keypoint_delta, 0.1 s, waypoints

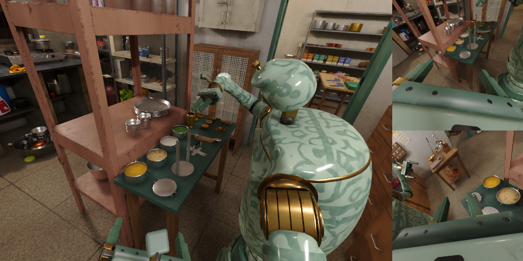R 28 333 775, -56 44 -70, -63 31 71, 41. L -65 350 208, -19 39 90, 92 38 3, 110. Base. Camera 689, 3 50 87, 100 -6 0

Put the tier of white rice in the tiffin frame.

R489509518487519518506512509 L500499500500502500500502500 B500499500
